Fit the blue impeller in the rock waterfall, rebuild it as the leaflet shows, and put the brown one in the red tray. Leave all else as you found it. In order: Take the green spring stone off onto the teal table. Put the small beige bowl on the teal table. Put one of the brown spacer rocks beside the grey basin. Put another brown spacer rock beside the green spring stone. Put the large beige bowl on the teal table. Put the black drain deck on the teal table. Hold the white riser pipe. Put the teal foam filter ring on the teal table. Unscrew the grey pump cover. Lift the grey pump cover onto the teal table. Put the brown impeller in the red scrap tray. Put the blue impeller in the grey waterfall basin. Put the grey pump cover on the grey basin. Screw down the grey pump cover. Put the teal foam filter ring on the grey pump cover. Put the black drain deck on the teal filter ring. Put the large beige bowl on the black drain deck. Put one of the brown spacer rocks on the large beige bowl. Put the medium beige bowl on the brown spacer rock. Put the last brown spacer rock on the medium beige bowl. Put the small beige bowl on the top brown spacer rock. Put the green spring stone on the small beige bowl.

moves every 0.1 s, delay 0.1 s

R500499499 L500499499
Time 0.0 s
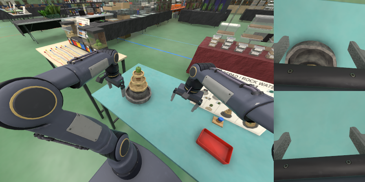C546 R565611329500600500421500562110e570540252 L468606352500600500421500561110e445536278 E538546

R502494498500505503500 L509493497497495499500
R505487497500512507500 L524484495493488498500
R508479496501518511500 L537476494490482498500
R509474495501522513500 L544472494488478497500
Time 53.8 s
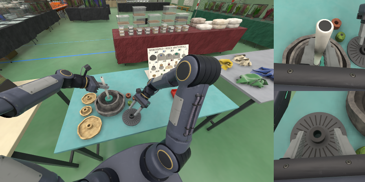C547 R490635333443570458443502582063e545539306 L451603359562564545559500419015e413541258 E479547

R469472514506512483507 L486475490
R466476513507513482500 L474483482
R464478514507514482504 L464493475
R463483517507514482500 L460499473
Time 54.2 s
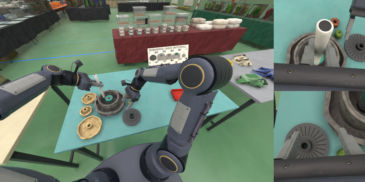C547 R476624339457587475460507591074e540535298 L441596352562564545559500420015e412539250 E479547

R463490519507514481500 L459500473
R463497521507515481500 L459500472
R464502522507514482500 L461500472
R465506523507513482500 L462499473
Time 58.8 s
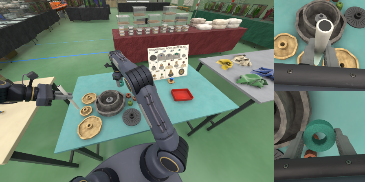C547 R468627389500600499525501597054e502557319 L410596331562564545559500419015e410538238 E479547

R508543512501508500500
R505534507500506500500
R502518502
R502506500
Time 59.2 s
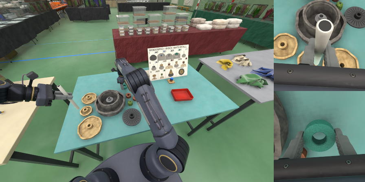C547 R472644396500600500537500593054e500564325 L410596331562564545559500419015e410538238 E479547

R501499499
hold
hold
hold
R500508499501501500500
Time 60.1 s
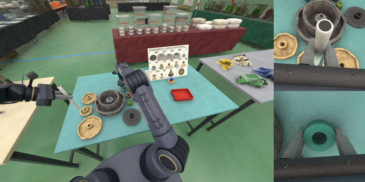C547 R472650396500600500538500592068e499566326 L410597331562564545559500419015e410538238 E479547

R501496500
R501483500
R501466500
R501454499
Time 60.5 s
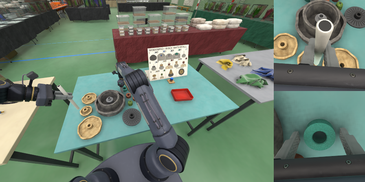C547 R472648396500600500538500592073e500566326 L410597331562564545559500419015e410538238 E479547

R500451497
R493456487
R485466474
R479481463
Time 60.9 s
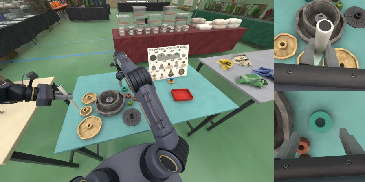C547 R469627392500600501538499592073e501558319 L410597331562564545559500419015e410538238 E479547

R476494458500500500497e490483470
R474499455
R473499454
R474500455
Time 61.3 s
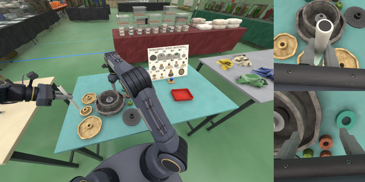C547 R459624375500600501538499592070e498551307 L410597332562564545559500419015e410538238 E479547

R475501455
R480503464
R486505475
R493505487
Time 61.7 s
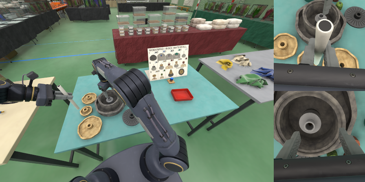C547 R449625359500600501538499592070e496548298 L410597332562564545559500419015e410538238 E479547

hold
hold
hold
R501509500
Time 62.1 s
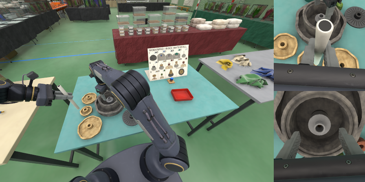C547 R448626357500600501538499592070e495548297 L410597332562564545559500419015e410538238 E479547

R501519500
R501525500
R502525499
R502523499
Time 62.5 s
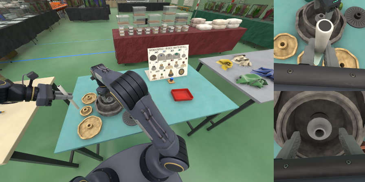C547 R448634357500600500538500592070e493550298 L410597332562564545559500419015e410538238 E479547

R502519500500499500500
R501510500
hold
R501499499500500501500
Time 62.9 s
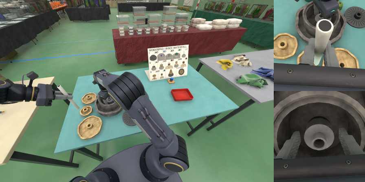C547 R448641357500600500537500593070e492551299 L410597332562564545559500419015e410538238 E479547

R501499499500500501460
R501499500500500500460
R501499500500500500460
hold
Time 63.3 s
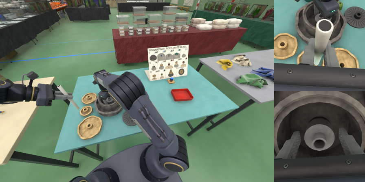C547 R448641357500600500537500593070e492551299 L410597332562564545559500419015e410538238 E479547

R502499499500500500460
R502499499500500500490
R502499499500497500490
R501499499500477500490
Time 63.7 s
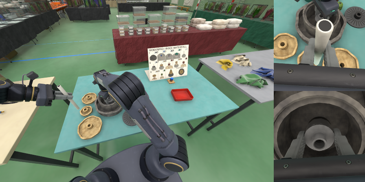C547 R448641357500600500537500593050e492551299 L410597332562564545559500419015e410538238 E479547

R501499500500455500500
R501499500500444500500
R501499500500443500500
R501499500500443500500
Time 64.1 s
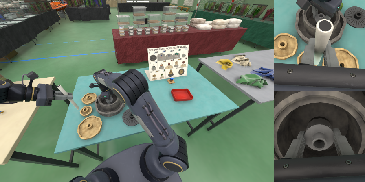C547 R448641357500600500476500597050e497550304 L410597332562564545559500419015e410538238 E479547

R501499500500442500500
R501499500500443500500
R501499500500444500500
R501499500500443500500
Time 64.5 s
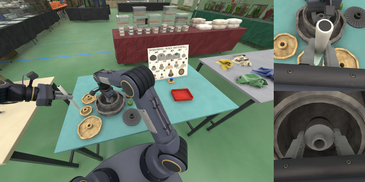C547 R448641357500600500417500556050e501550309 L410597332562564545559500419015e410538238 E479547

R501499500500442500500
R501499500500443500500
R501499500500442500500
R501499500500444500500
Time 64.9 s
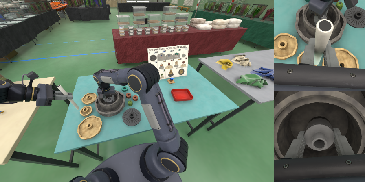C547 R448641357500600500403500476050e506551314 L410597332562564545559500419015e410538238 E479547

R501499500500444500500
R501499500500443500500
R501499500500444500500
R501499500500443500500
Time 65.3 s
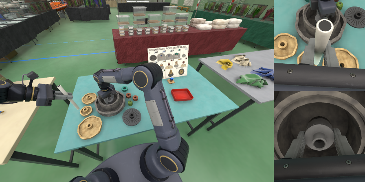C547 R448641357500600500461500408050e511553320 L410597332562564545559500419015e410538238 E479547

R501499500500442500500
R501499500500444501500
R501499500500443501500
R501499500500442500500
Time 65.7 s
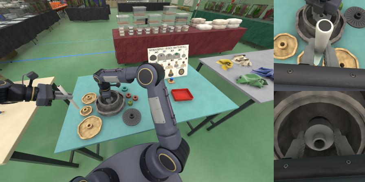C547 R448641357500600500532500405050e514555324 L410597332562564545559500419015e410538238 E479547

R501499500500443500500
R501499499500443500500
R501499499500443500500
R501499499500444500500
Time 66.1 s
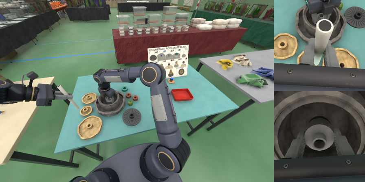C547 R448640357500600500595500470050e518559329 L410597332562564545559500419015e410538238 E479547

R501499499500443500500
R501499500500443500500
R501499500500447500500
R501499500500467500500
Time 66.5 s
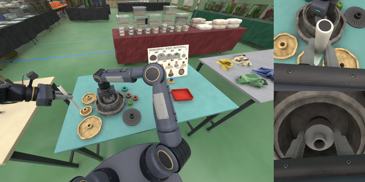C547 R448640357500600500586500550050e521562333 L410597331562564545559500419015e410538238 E479547

R501499500500486500500
hold
hold
R501499500500501500514
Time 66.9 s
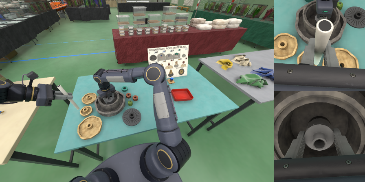C547 R448640357500600500574500567050e521563334 L410597332562564545559500419015e410538238 E479547

R501499500500501500512
hold
R501499500500500500500
hold
R501500498
R501500498500504500500
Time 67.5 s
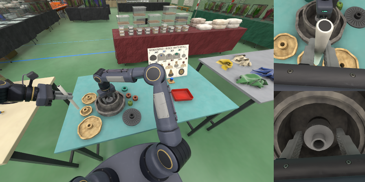C547 R448640357500600500574500567062e521563334 L410597332562564545559500419015e410538238 E479547

R501499499500523500500
R501499499500544500500
R501499499500554500500
R501499499500557500500
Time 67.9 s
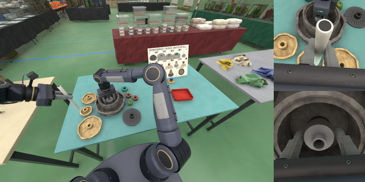C547 R448640357500600500595500531062e519560331 L410597331562564545559500419015e410538238 E479547

R500499500500558500500
R501499500500557500500
R501499499500557500500
R501499499500557500500
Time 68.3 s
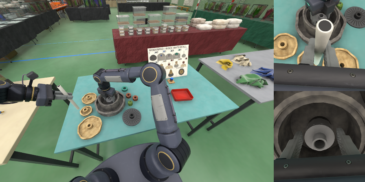C547 R448640357500600500592500460062e517558328 L410597331562564545559500419015e410538238 E479547

R501500499500557500500
R501500500500557500500
R501499499500556500500
R501499499500556500500
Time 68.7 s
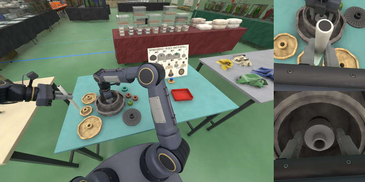C547 R448641357500600500531500405062e514554323 L410597332562564545559500419015e410538238 E479547

R501499499500556500500
R501499500500557500500
R501499500500557500500
R501499499500557500500
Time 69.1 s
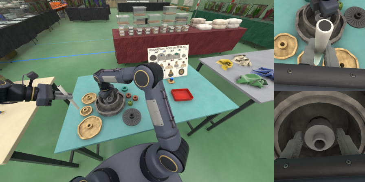C547 R448640357500600500442500419062e509551317 L410597332562564545559500419015e410538238 E479547

R501499499500556500500
R501499499500557500500
R501499500500557500500
R500499500500553500500
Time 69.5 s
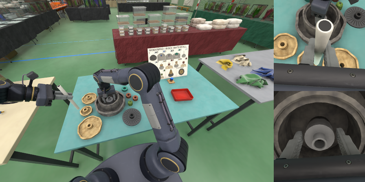C547 R448640357500600500401500488062e505550312 L410597332562564545559500419015e410538238 E479547

R501500499500534500500
R501500499
hold
R501499500500500500460
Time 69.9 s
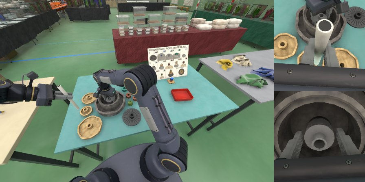C547 R448640357500600500404500528062e503550310 L410597332562564545559500419015e410538238 E479547

R502499500500500500460
R501500499500500500460
R501500499
hold
R501499500500500500460
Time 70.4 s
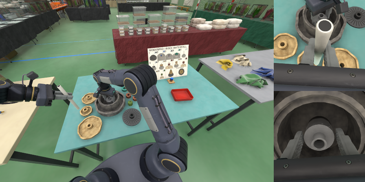C547 R448640357500600500404500528052e503550310 L410597332562564545559500419015e410538238 E479547

R501499500500496500490
R501499500500477501490
R501499500500456501490
R501498500500445500500
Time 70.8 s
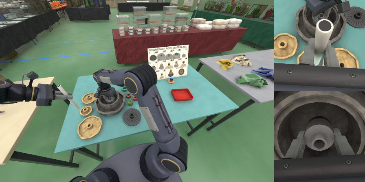C547 R448640357500600500401500515049e504550311 L410597332562564545559500419015e410538238 E479547

R501498500500443501500
R501498500500442501500
R501498500500443501500
R501498500500443501500
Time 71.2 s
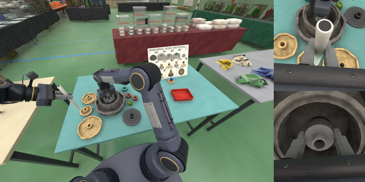C547 R448640357500600500428500431049e509552317 L410597332562564545559500419015e410538238 E479547

R501498500500442501500
R501498500500442500500
R501498500500443500500
R501498500500443500500
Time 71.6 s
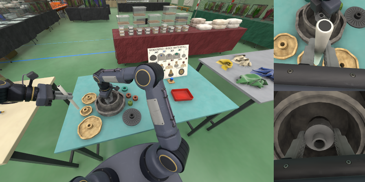C547 R448640357500600500503500400049e513554322 L410597332562564545559500419015e410538238 E479547

R501498500500443500500
R501498500500444500500
R501498500500443500500
R501498499500443500500
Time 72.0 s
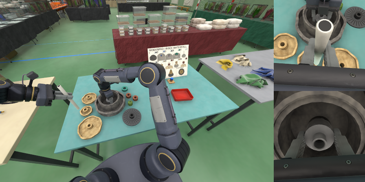C547 R448640357500600500568500427049e516556326 L410597332562564545559500419015e410538238 E479547

R501498499500442500500
R501498499500442500500
R501498500500443500500
R501498500500443500500
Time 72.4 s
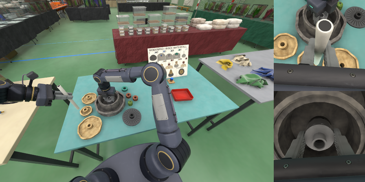C547 R448640357500600500599500511049e520560331 L410597331562564545559500419015e410538238 E479547

R501497499500446500500
R501497499500466500500
R501496499
hold
